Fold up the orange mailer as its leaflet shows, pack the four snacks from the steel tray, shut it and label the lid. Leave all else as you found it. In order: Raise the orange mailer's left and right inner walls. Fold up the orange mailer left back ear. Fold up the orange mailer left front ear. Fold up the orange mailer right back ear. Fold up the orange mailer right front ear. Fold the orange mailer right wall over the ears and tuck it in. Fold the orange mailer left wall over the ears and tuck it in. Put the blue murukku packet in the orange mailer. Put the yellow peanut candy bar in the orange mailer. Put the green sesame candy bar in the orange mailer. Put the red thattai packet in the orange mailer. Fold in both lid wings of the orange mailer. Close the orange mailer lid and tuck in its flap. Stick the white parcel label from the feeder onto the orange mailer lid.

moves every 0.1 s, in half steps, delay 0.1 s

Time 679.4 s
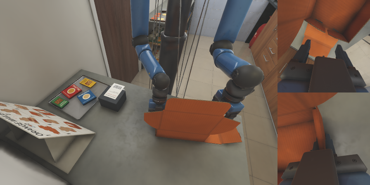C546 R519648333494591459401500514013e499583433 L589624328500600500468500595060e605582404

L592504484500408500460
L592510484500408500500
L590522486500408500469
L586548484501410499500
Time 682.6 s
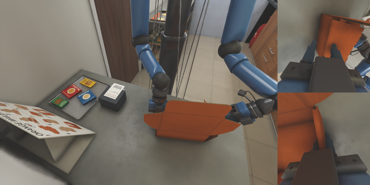C546 R519648333494591459401500513013e499583433 L582630328430571509430429510056e611581401

L443494506
L455498503500500497500
L465508501494498483500
L473518499486494466486
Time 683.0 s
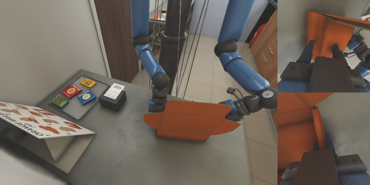C546 R519648333494591459401500513013e499583433 L572630330434575508426434511056e609582405

L487520496480490460500
L500520492476488462477
L506520489473488465500
L506520489473490468472
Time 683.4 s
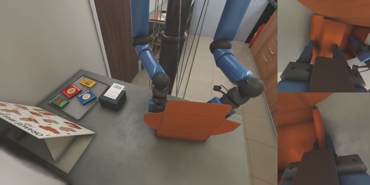C546 R519648333495591459401500513013e499583433 L571634329459590489409460513045e607583414

L504522487475492469500
L499524487475494472490
L497530489476496473496
L494534492477498477500
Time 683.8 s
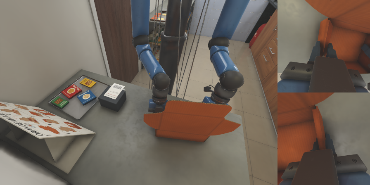C546 R519648333494591459401500514013e499583432 L573637327481593469402485514024e608583421

L497540492480500480500
L497544492486500483496
L501538493493498490494
L503534497499500496490
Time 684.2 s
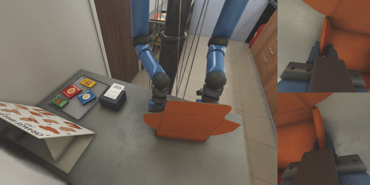C546 R519648333494591459401500514013e499583432 L573643326493590457401499514027e609583423

L506528497501500499473
L508520497
hold
L501508499
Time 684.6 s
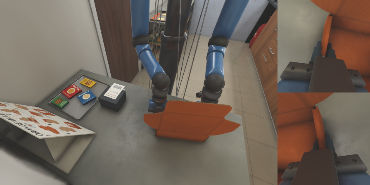C546 R519648333494591459401500514013e499583432 L574645326493590457401499514015e609583423

L501506499
hold
hold
L500504500
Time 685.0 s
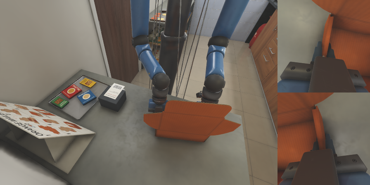C546 R519648333494591459401500514013e499583433 L574645326494590457401500514014e609583423

hold
hold
hold
L499512499503500500505
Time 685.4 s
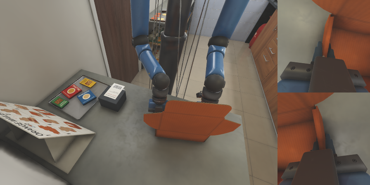C546 R519648333494591459401500514013e499583433 L574645326494590457401500514013e609583423

L499520499
L499528499
L499536499
L500542500503500500505
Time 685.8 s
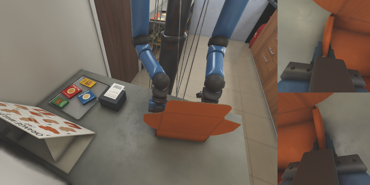C546 R519648333494591459401500514013e500583432 L574646325494590457401500514014e609583423

L500544500
hold
hold
L499536499
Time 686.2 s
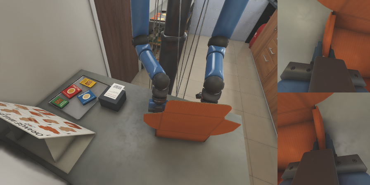C546 R519648333494591459401500514013e500583432 L574647326494591458401500514014e609583422

hold
hold
R499514499497500500521 L499522499499502501521
R500510497 L499512499
